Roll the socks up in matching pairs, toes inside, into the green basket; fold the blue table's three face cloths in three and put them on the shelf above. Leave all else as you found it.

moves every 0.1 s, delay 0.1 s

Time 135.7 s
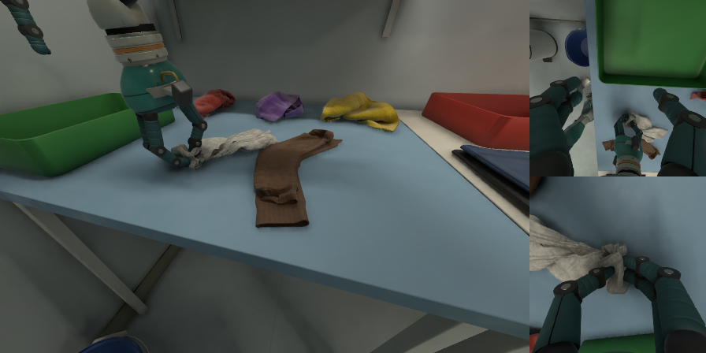C536 R463543324507599509439511421006t500488643i512511645m488511645e531465321 L406503323500600500525500597100t500559646i512442647m488442647e383458254 E480535

R503500503496500503500
R503500503495501504500
R502500502493502505500
R502499503492502506500t500508497i500494498
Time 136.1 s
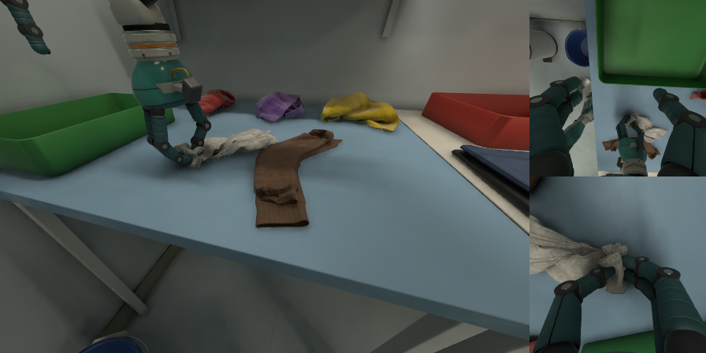C536 R464543325501600502438503421006t500489643i512511645m488511646e535466322 L406503323500600500525500597100t500559646i512442647m488442647e383458254 E480535

R501499503491502507500
R502499502491502508500
R501499502490502508500m500492497
R502499502490502508500
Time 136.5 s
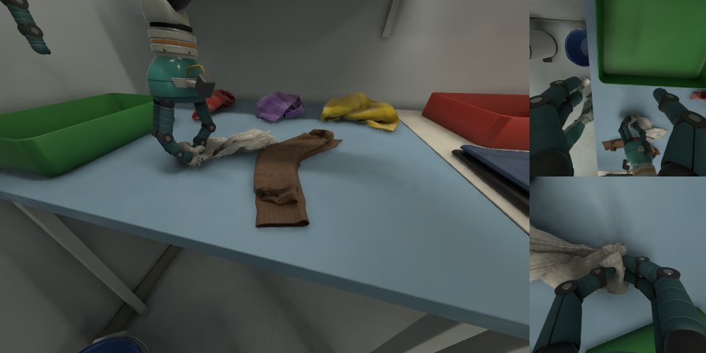C536 R464542325491599489436486424005t500489643i512511645m488512646e542469324 L406503323500600500525500597100t500559646i512442647m488442647e383458254 E480535

R502499502490502509500i500493498
R502499503489502510500
R503500503488502510500
R503500503489502510500
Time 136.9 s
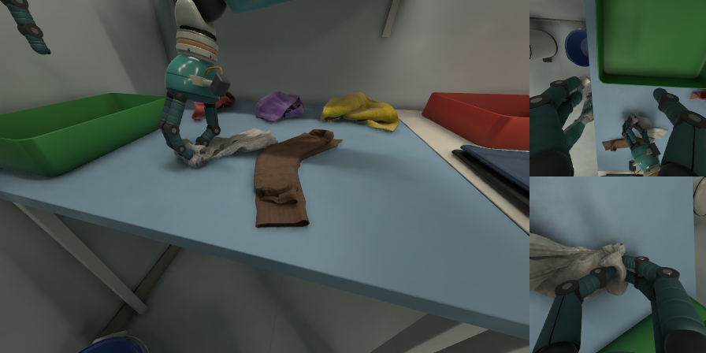C536 R465541326475593472438462431005t500490643i512511646m488511646e551475324 L406503323500600500525500597100t500559646i512442647m488442647e383458254 E480535

R503500503489502510500
R502499503489502510500
R502500503489502510500t500507497m500492497
R503500503490502509500
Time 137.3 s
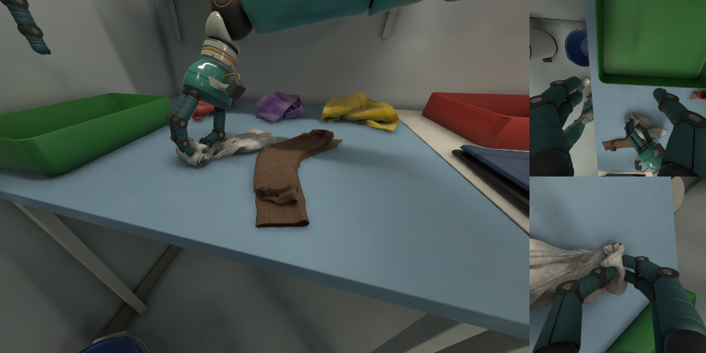C536 R466541327462584460443445439004t500490643i512511646m488511646e556480324 L406503323500600500525500597100t500559646i512442647m488442647e383458254 E480535

R503500503491502509500
R503500502491502509500
R502501502491501509500
R502501502491501509500t500507498
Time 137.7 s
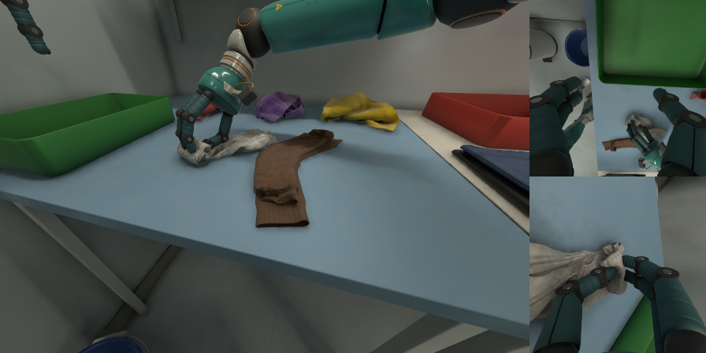C536 R467541328449570449451428451004t500490643i512511646m488511646e561488322 L406503323500600500525500597100t500559646i512442647m488442647e383458254 E480535

R502500502492501508500
R502500501495501505500i500492497
Rt500507497m500491497
hold
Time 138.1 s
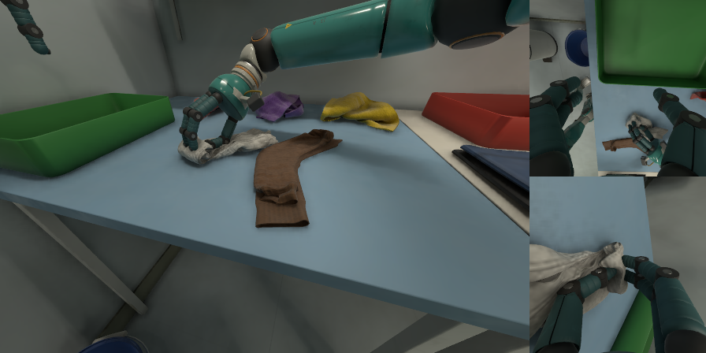C536 R467540329443561445456421457004t500491643i512511646m488512646e562492321 L406503323500600500525500597100t500559646i512442647m488442647e383458254 E480535

hold
Rt500508497
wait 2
Ri500491497m500490496
hold
Rt500507497i500492497m500491496
R498497499t500500499i500499498m500498498
R497495498t500487502i500511500m500510500
R498495498501500499500t500479502i500518500m500518500
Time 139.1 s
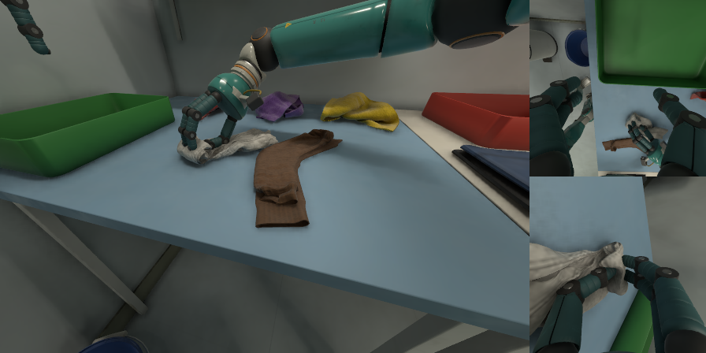C536 R466539328443561445456421457009t500487644i512514646m488513646e562492321 L406503323500600500525500597100t500559646i512442647m488442647e383458254 E480535

R498496498t500480502i500517501m500518501
R498496498t500489500m500511500
R499497498500500499500t500494500i500504500m500504500
R499498499501500499500
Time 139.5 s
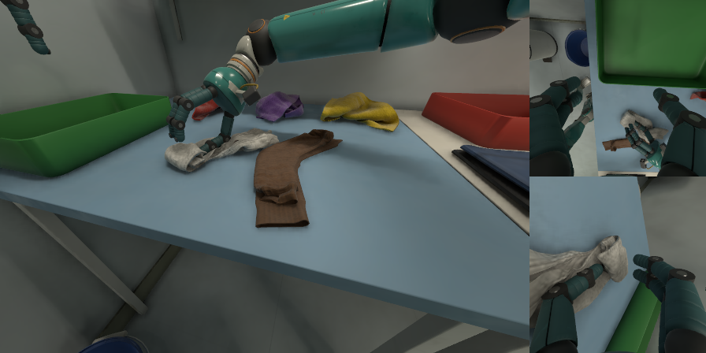C536 R466538327444563446455422457043t500470645i512530647m488530647e562490321 L406503323500600500525500597100t500559646i512442647m488442647e383458254 E480535

R499497499501500499500
R499497499501500499500t500498501
R499496499501500499500t500499501
R499496500501500499500t500501500
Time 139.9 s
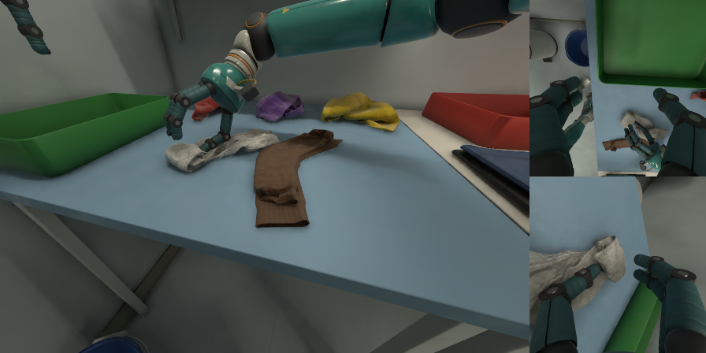C536 R465536327445564447454424455046t500467646i512530646m488530647e562489322 L406503323500600500525500597100t500559646i512442647m488442647e383458254 E480535

R500496501502500498500
R501497503502500498500
R502498504502500498500t500501500
R503498504502500497500
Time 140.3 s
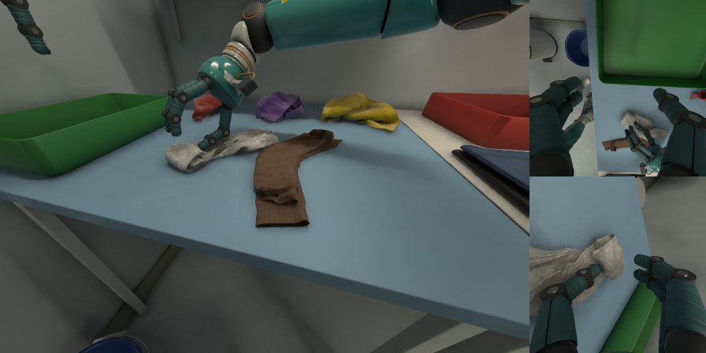C536 R466535328447567449451426453044t500468645i512530646m488530647e562487322 L406503323500600500525500597100t500559646i512442647m488442647e383458254 E480535

R504497504503500497500
R504496505505500496500
R504496505506500494500
R503495505507500492500
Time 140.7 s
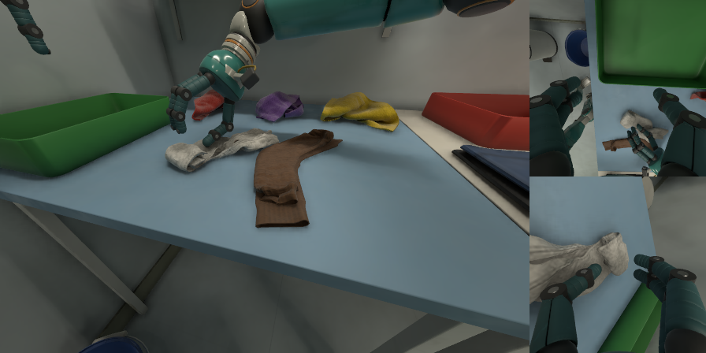C536 R467534330451573453448432449044t500469645i512530646m488530647e562484323 L406503323500600500525500597100t500559646i512442647m488442647e383458254 E480535

R503495505508500491500
R502493505509500491500
R501493503509500491500
R501493502510500491500
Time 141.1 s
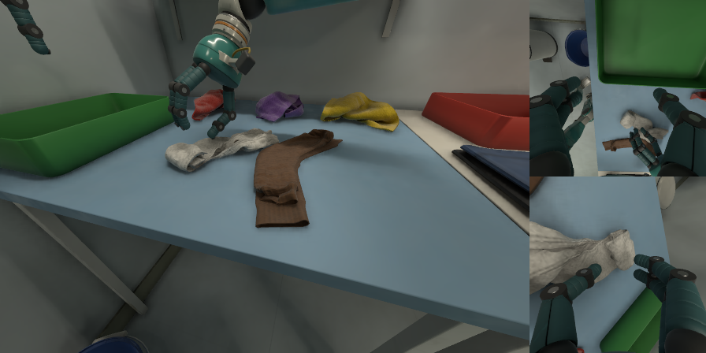C536 R469531332462585464439448441044t500469645i512530646m488530647e559475325 L406503323500600500525500597100t500559646i512442647m488442647e383458254 E480535

R500492501510500490500
R499491500510500489500e486476502
R499492499510499489500
R499495498509500491500
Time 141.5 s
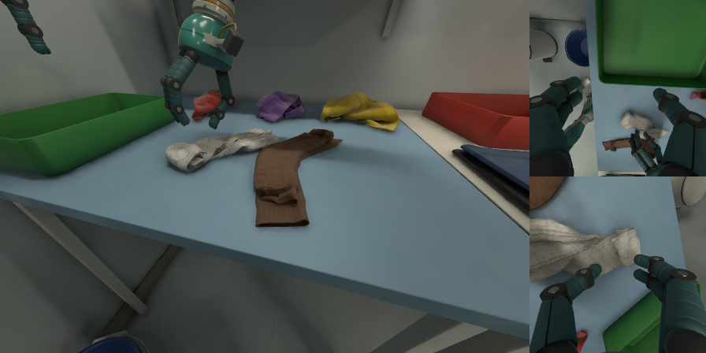C536 R469528333477595477432467434044t500469645i512530646m488530647e554465325 L406503323500600500525500597100t500559646i512442647m488442647e383459254 E480535

R500497496508500492500
R501499496507500492500
R500499496507500492500
R499500495509500491500
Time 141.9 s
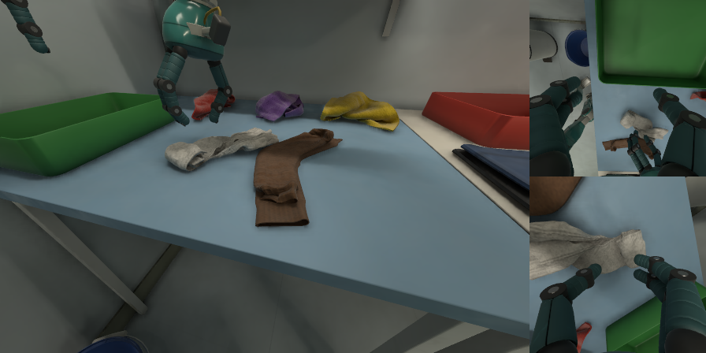C535 R471523331488599488428484432044t500469645i512530646m488530647e551456324 L408498324500600500526500596100t500559646i512442647m488442647e384454255 E480535

R498500495510500490500
R498500494510500490500
R498500494510500490500
R498500494510500490500
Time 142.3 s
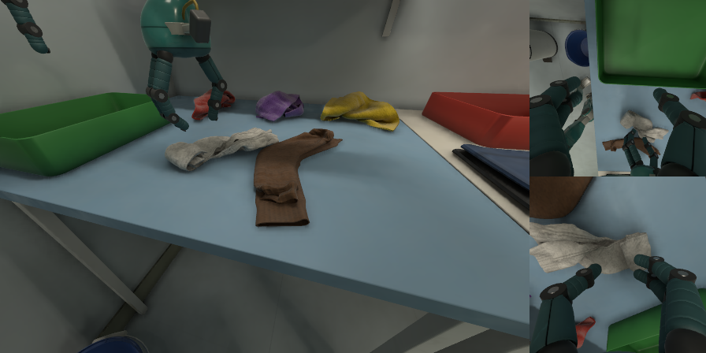C535 R471523329503600503428505431044t500469645i512530646m488530647e542452323 L408498324500600500526500596100t500559646i512442647m488442647e384454255 E480535

R498499494510500489500
R497500494510500489500
R496501494510500490500
R495501494510500490500
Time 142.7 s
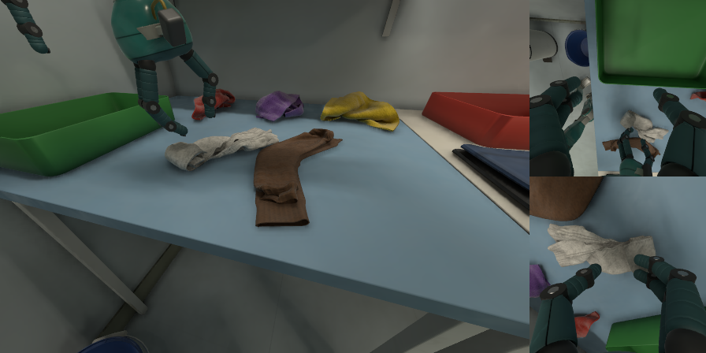C535 R470523327517597516430524433044t500469645i512530646m488530647e534449320 L408498324500600500526500596100t500559646i512442647m488442647e384454255 E480535

R494501495510500490500
R493502495509500490500
R494502495508500491500
R495501496507500494500
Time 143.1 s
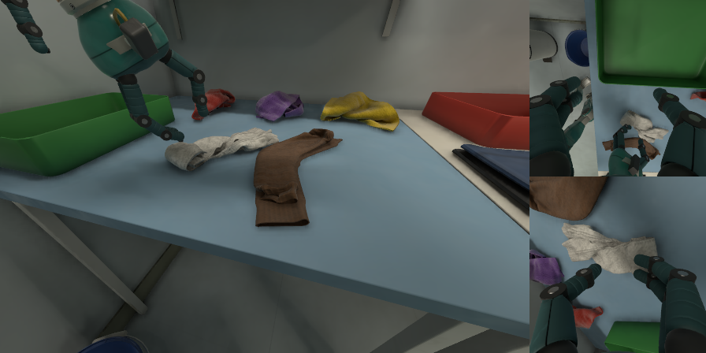C535 R468524325533589531435545438044t500469645i512530646m488530647e519449314 L408498324500600500526500596100t500559646i512442647m488442647e384454255 E480535

R497501498505500496500
R499500499
hold
R500500500
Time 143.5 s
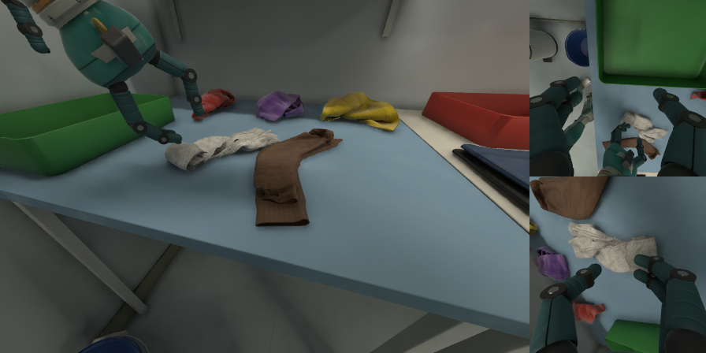C535 R467523325536587535437550441044t500469645i512530646m488530647e516449312 L408498324500600500526500596100t500559646i512442647m488442647e384454255 E480535

hold
R499501499499499500500t500505500i500495500m500495500
R498501498498498501500t500510500i500490500
R497501497497497502500t500505500i500495500m500495500
R496502496496495504500t500505500i500495500m500495500
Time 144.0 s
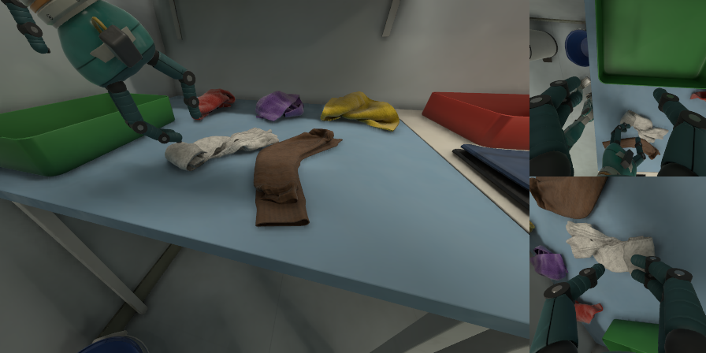C535 R466524324534588533438548438031t500476646i512523646m488525647e516449313 L408498324500600500526500596100t500559646i512442647m488442647e384454255 E480535

R495503494494494505500t500503500i500497500m500495500
R494503493493493505500i500498500m500499500
R494504493493493505500t500507498i500495499m500496499
R494505494494494506500t500503499i500498499m500498499
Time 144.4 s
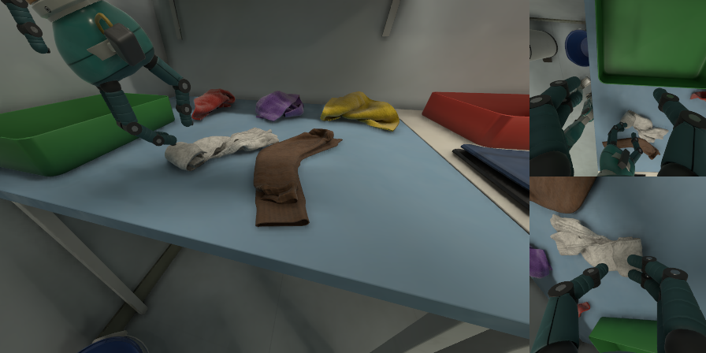C535 R464525321525592529441538429025t500479645i512521646m488522647e519450314 L408498324500600500526500596100t500559646i512442647m488442647e384454255 E480535

R495507495494495506500t500499500i500500501m500498500
R497508497493496506500t500497501i500501501
R498508498493497505500m500500501
R500510499494498504500
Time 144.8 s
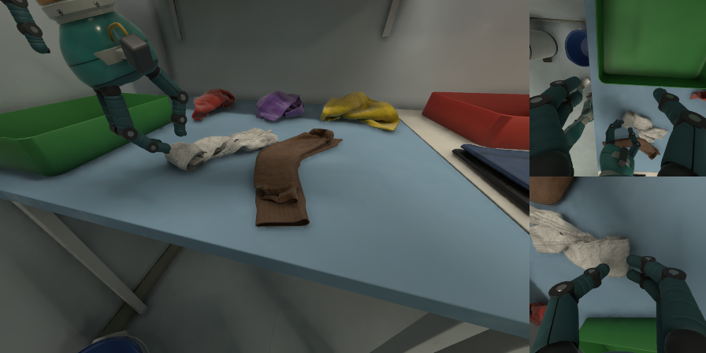C535 R462529319514597520444524421023t500480645i512520647m488520646e524453317 L408498324500600500526500596100t500559646i512442647m488442647e384454255 E480535

R500511500495499504500
R500511501496500503500
R500510501497500502500
R501510501498500501500
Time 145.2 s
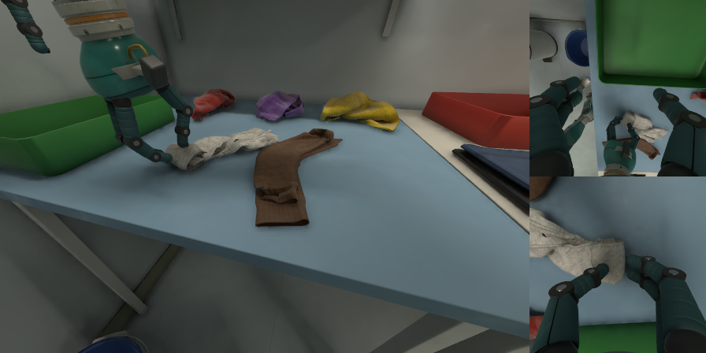C535 R461533319510599514443517419023t500479645i512520647m488520647e527456319 L408498324500600500526500597100t500559646i512442647m488442647e384454255 E480535

R501511500499500501500
R501510500
R500508500
R500506501
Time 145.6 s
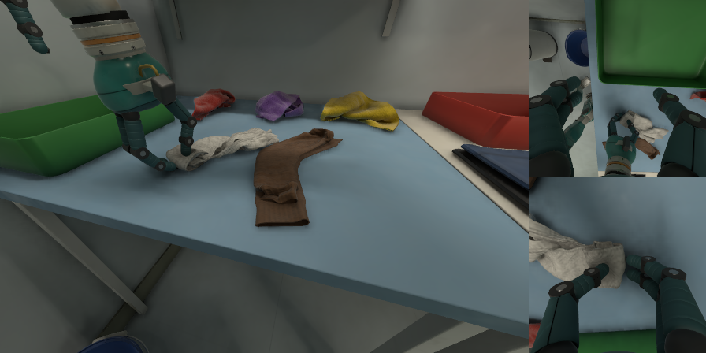C535 R462537319509599513443516419023t500479645i512520647m488520647e528458319 L408498324500600500526500596100t500559646i512442647m488442647e384454255 E480535

R500505501
hold
Rt500499501
hold
Rt500498501
hold
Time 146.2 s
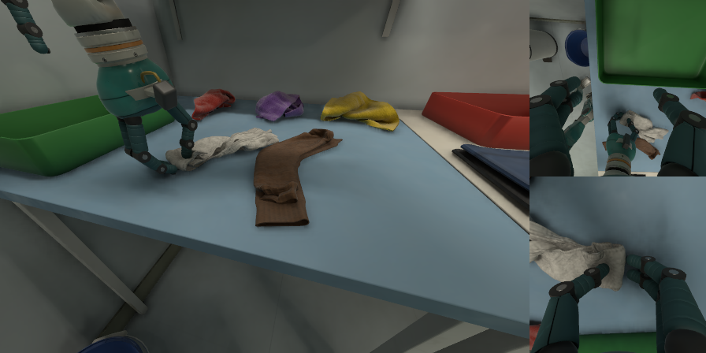C535 R462538320509599513443516419023t500480645i512520647m488520647e527459319 L408498324500600500526500596100t500559646i512442647m488442647e384454255 E480535

hold
Rt500498501
R501502501t500504501i500495500m500494500
R502502502500500499500t500504500
R502502503t500505500i500494500m500494500
R502502503t500505500i500494500m500494500
R502502503500500500500i500494500m500494500
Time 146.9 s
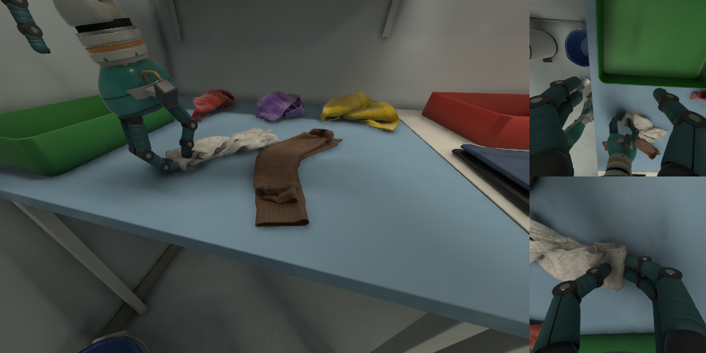C535 R462538320510599514443517419013t500484645i512514647m488514647e528459319 L408498324500600500526500596100t500559646i512442647m488442647e384454255 E480535

R502502502t500504500i500494499m500494499
R502502503t500504500i500494499m500494499
R502502503t500504500i500495500m500494500
R502502503498500501500t500504500i500495500
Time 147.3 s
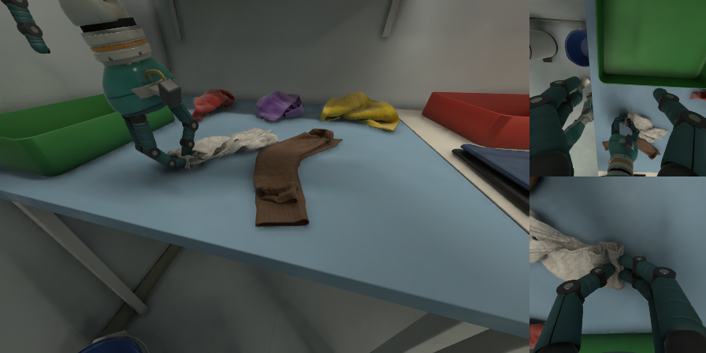C535 R463538322510598514443517420002t500489645i512508646m488508647e528459319 L408498324500600500526500596100t500559646i512442647m488442647e384454255 E480535

R502502502497500502500t500504500i500495500m500494500
R501502501496500503500t500499500i500494499m500493499
R501502501495500503500t500502499i500497498m500495498
R501502501496500502500t500507498i500494498m500493497
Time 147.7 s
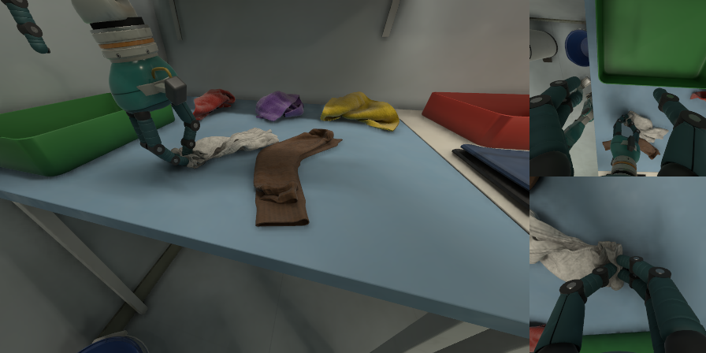C535 R463538322507599510443512419000t500489646i512505648m488505648e531460320 L408498324500600500526500596100t500559646i512442647m488442647e384454255 E480535

R501503501498500501500t500509497i500494497m500493496
hold
hold
hold
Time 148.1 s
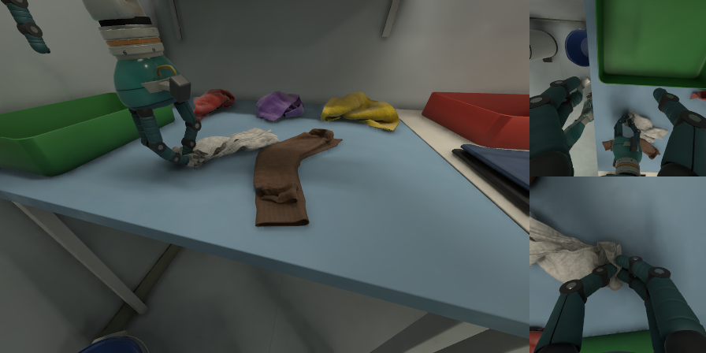C535 R463537322505600508443509419000t500490646i512505647m488506648e532460320 L408498324500600500526500596100t500559646i512442647m488442647e384454255 E480535

R501501500498501501500
R501498500497501502500
R502495501495501503500
R503492502493502505500
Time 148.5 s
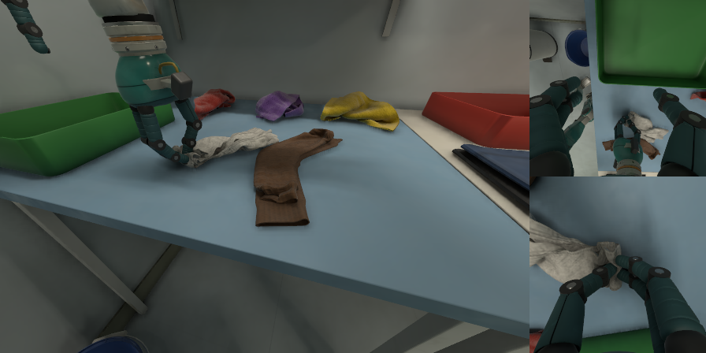C535 R464536322503600503441504419000t500490646i512505647m488505647e535460321 L408498324500600500526500596100t500559646i512442647m488442647e384454255 E480535

R504490503491502506500
R504489504491503507500
R504491504491503507500
R505492505490503507500
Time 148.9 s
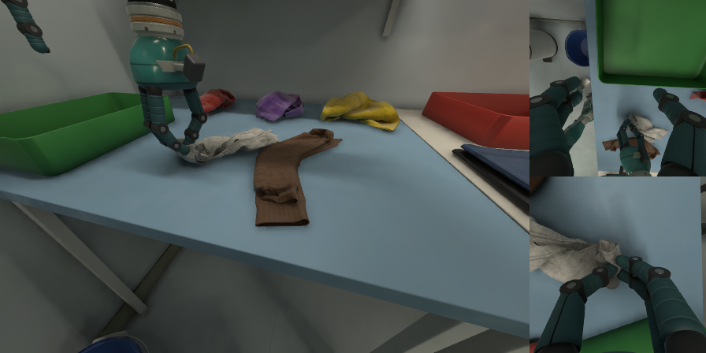C535 R465532323492599490439488422000t500490646i512505647m488505647e543461323 L408498324500600500526500596100t500559646i512442647m488442647e384454255 E480535

R505492506490504507500
R506493506491504508500
R506495506491504508500
R507496506490503508500
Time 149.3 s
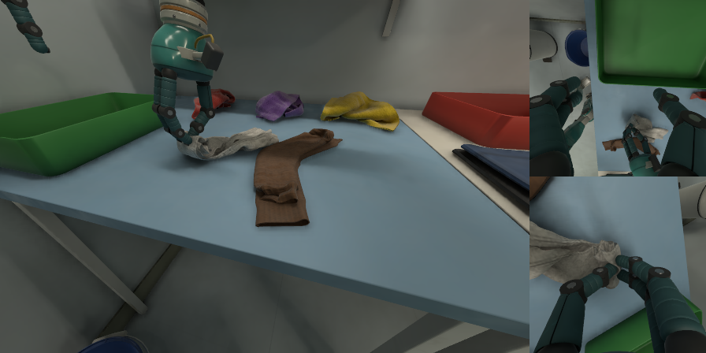C535 R467529325482596479437472427000t500491646i512505647m488505647e549463324 L408498324500600500526500596100t500559646i512442647m488442647e384454255 E480535

R507497507490503508500
R507498507491503508500
R506499507492503508500
R506499506493503507500
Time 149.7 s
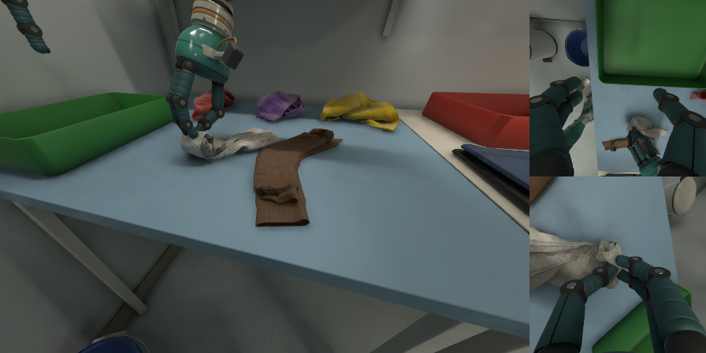C535 R470527328467588466439453437000t500491646i512505647m488505647e559468324 L408498324500600500526500596100t500559646i512442647m488442647e384454255 E480535

R505500504494502505500
R503500503496501504500
R502500502
hold
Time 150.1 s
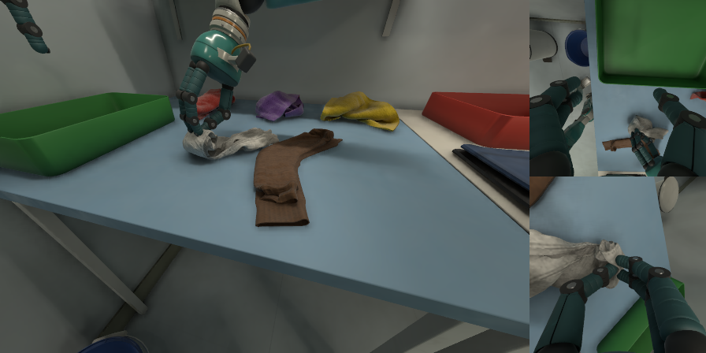C535 R471527329461584462440446441000t500491645i512505647m488505647e563471324 L408498324500600500526500597100t500559646i512442647m488442647e384454255 E480535

R500500500
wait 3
R501501501499501501500
R502502502497501503500
R505503504496502504500
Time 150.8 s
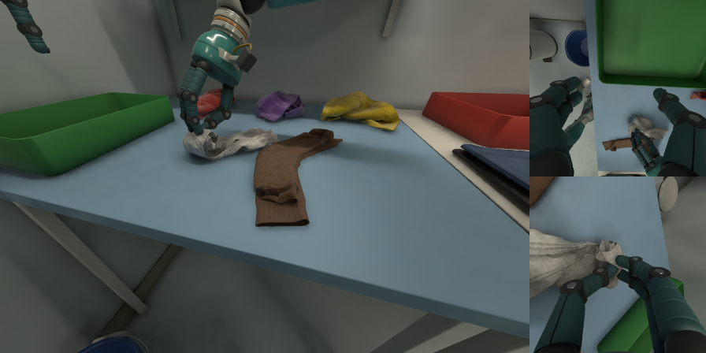C535 R472527330460583461441444442000t500491645i512505647m488505647e563472323 L408498324500600500526500596100t500559646i512442647m488442647e384454255 E480535

R506504505495503505500
R506504506494503506500
R507505507494502506500
R507505506495502505500
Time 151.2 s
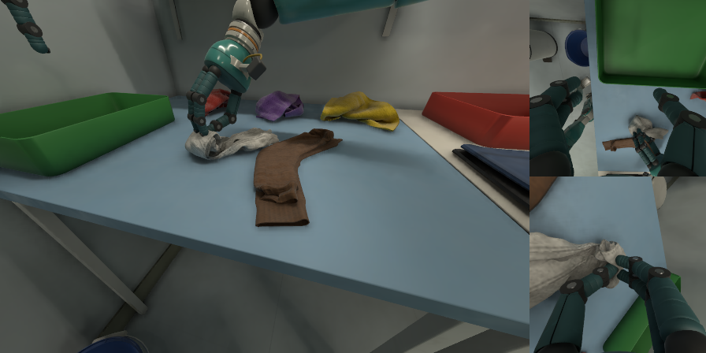C535 R474529332452576456443435449000t500491645i512505647m488505647e567476322 L408498324500600500526500596100t500559646i512442647m488442647e384454255 E480535

R506505506496503505500
R506505505496503505500
R506505505496503505500
R505505506496503504500
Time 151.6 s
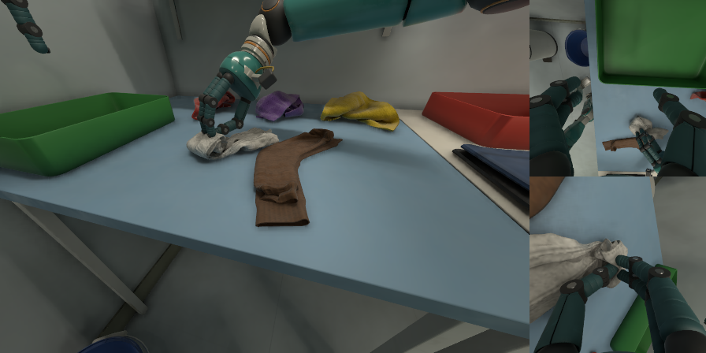C535 R476531334445569454447428455000t500491645i512505647m488505647e571480321 L408498324500600500526500596100t500559646i512442647m488442647e384454255 E480535

R506505506497502503500
R505505505498502503500
R506505505498502503500
R505505505498502503500
